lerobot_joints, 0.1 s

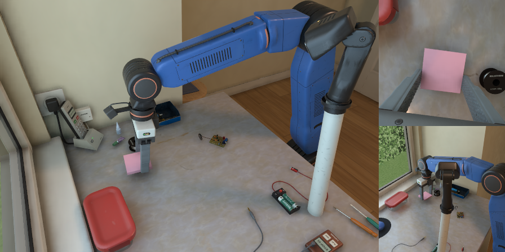R joints -80 11 93 -1 70 1, 387 586 802, 2 9 -100, 98 -18 1, 75. Camera -206 752 1418, 68 -38 -63, -48 -88 1
{"j1.pos": -80.2, "j2.pos": 11.2, "j3.pos": 93.1, "j4.pos": -0.5, "j5.pos": 70.2, "j6.pos": 0.9, "grip.pos": 59}

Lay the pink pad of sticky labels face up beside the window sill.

{"j1.pos": -80.1, "j2.pos": 16.3, "j3.pos": 86.1, "j4.pos": -0.2, "j5.pos": 71.7, "j6.pos": -3.8, "grip.pos": 56}
